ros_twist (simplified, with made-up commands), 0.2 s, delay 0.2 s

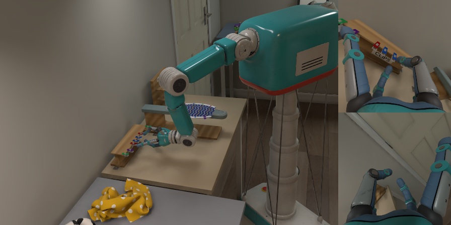R 523 -161 246, 94 34 -9, -9 -3 -100, 18, tips 0 -16 123, 96 0 108, 0 16 123, -92 0 112. L 205 666 100, 77 62 -14, 21 -3 98, 19, tips 0 16 123, 93 0 111, 0 -16 123, -93 0 111. Base. Camera -1120 1215 988, 78 -40 -48, -50 -86 -10

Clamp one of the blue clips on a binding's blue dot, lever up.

right_twist: {linear: {x: 0.000, y: 0.000, z: 0.000}, angular: {x: 0.00, y: 0.00, z: 0.00}}
right_gripper: {position: 0.019}
right_thumb: {thumb_x: 0.000, thumb_y: 0.000, thumb_z: 0.000}
right_index: {index_x: 0.000, index_y: 0.000, index_z: 0.000}
right_middle: {middle_x: 0.000, middle_y: 0.000, middle_z: 0.000}
right_ring: {ring_x: 0.000, ring_y: 0.000, ring_z: 0.000}
left_twist: {linear: {x: 0.027, y: 0.024, z: -0.006}, angular: {x: 0.00, y: -0.01, z: -0.01}}
left_gripper: {position: 0.018}
left_thumb: {thumb_x: 0.000, thumb_y: -0.008, thumb_z: 0.000}
left_index: {index_x: 0.000, index_y: 0.000, index_z: 0.000}
left_middle: {middle_x: 0.000, middle_y: 0.011, middle_z: 0.000}
left_ring: {ring_x: 0.000, ring_y: 0.000, ring_z: 0.000}
cmd_vel: {linear: {x: 0.000, y: 0.000}, angular: {z: 0.00}}
